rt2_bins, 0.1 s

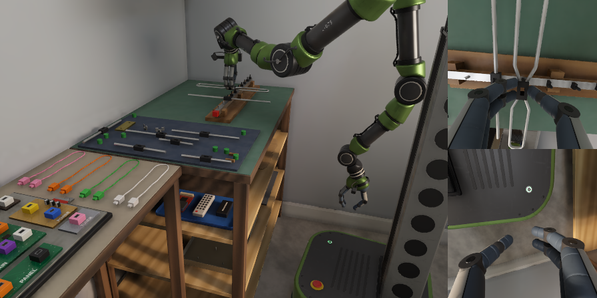R 102 -222 415, 12 0 -99, 99 0 12, 30, tips 0 -24 146, 12 23 147, -12 23 147. L 644 -153 897, 0 0 -100, 13 -99 0, 13, tips 0 16 145, 12 -15 147, -12 -15 147. Base. Camera 58 1133 1260, 39 -82 -42, -90 -43 0

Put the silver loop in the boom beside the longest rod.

0 128 128 128 128 128 128 194 128 128 128 128 128 128 128 128 128 128 128 126 131 130 130 255 128 128 128 128 128 128 128 128 128 128 128 128
